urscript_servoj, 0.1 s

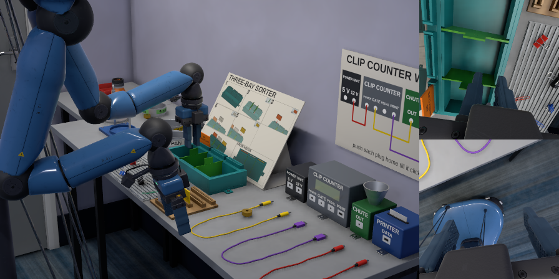R joints 6 -27 137 1 -98 -6, 303 -236 139, 21 0 -98, 0 -100 0, 94. L joints 9 16 91 0 -106 -88, 522 289 117, 0 1 -100, -98 -19 0, 20. Torso joints 761. Base. Camera -109 -1547 851, 33 88 -35, 94 -35 0
servoj([0.1103, -0.4776, 2.3905, 0.0217, -1.7063, -0.1066]) # right
rq_move(0) # right
servoj([0.1613, 0.2714, 1.5904, -0.0070, -1.8586, -1.5397]) # left
rq_move(200) # left
set_torso([0.761])
set_base([0.000, 0.000, 0.0000])

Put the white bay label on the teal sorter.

servoj([0.0559, 0.1506, 1.7314, -0.0030, -1.8848, -1.4333]) # left
